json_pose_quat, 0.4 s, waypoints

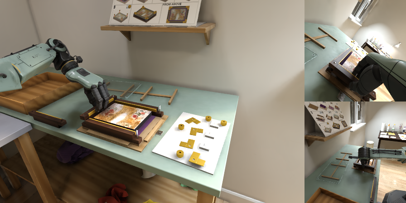R 486 -324 61, -9 -10 -99, -62 -77 13, 17, tips 19 38 149, 27 74 150, 6 73 150, -17 73 145. Base. Camera -209 -360 411, 86 -23 -46, -27 -96 -3
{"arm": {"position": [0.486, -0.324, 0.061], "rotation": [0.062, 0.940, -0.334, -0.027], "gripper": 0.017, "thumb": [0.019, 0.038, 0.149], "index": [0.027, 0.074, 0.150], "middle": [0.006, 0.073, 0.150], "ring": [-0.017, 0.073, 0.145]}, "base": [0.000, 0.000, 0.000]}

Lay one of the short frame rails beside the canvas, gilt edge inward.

{"arm": {"position": [0.486, -0.323, 0.060], "rotation": [0.065, 0.940, -0.334, -0.022], "gripper": 0.002, "thumb": [0.018, 0.057, 0.143], "index": [0.027, 0.063, 0.146], "middle": [0.005, 0.069, 0.148], "ring": [-0.016, 0.070, 0.144]}}
